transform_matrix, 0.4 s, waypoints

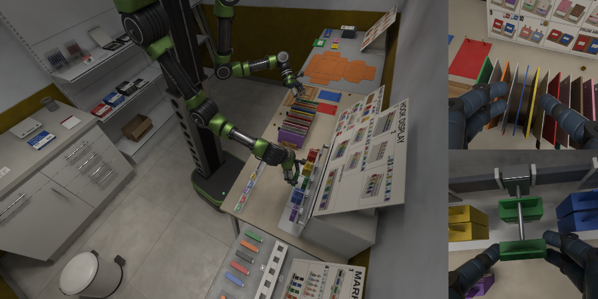R 666 -66 138, 43 9 -90, 20 -98 0, 44, tips 0 -31 145, 12 30 146, -12 30 147. L 430 399 215, 60 22 -77, 34 -94 0, 36, tips 0 27 145, 12 -26 147, -12 -26 147. Base. Camera 825 -608 996, -49 41 -77, 74 66 -12
right matrix: 0.880 0.204 0.430 0.666 0.181 -0.979 0.093 -0.066 0.439 -0.004 -0.898 0.138; gripper: 0.044; thumb: 0.000 -0.031 0.145; index: 0.012 0.030 0.146; middle: -0.012 0.030 0.147
left matrix: 0.721 0.337 0.605 0.430 0.257 -0.941 0.218 0.399 0.643 -0.002 -0.766 0.215; gripper: 0.036; thumb: 0.000 0.027 0.145; index: 0.012 -0.026 0.147; middle: -0.012 -0.026 0.147
base: 0.000 0.000 0.000

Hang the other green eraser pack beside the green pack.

right matrix: 0.880 0.204 0.429 0.686 0.181 -0.979 0.093 -0.065 0.439 -0.004 -0.898 0.139; gripper: 0.030; thumb: 0.000 -0.015 0.142; index: 0.012 0.017 0.144; middle: -0.012 0.017 0.144
left matrix: 0.722 0.337 0.605 0.430 0.257 -0.941 0.218 0.399 0.643 -0.002 -0.766 0.215
